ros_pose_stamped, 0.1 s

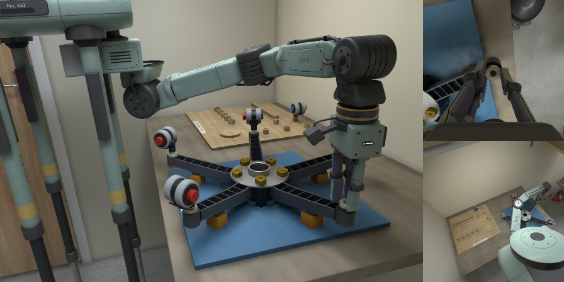R 544 -554 112, 0 0 -100, -18 -98 0, 23. Base. Camera 197 -978 419, 21 91 -35, 97 -25 -6
pose: {position: {x: 0.5443, y: -0.5543, z: 0.1120}, orientation: {x: 0.996, y: -0.091, z: 0.001, w: 0.000}}
gripper: {position: 0.0229}
base: {forward: 0.0000, left: 0.0000, turn_left: 0.000}

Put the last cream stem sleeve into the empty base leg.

pose: {position: {x: 0.5443, y: -0.5543, z: 0.1060}, orientation: {x: 0.996, y: -0.091, z: 0.000, w: 0.002}}
gripper: {position: 0.0000}
base: {forward: 0.0000, left: 0.0001, turn_left: 0.000}
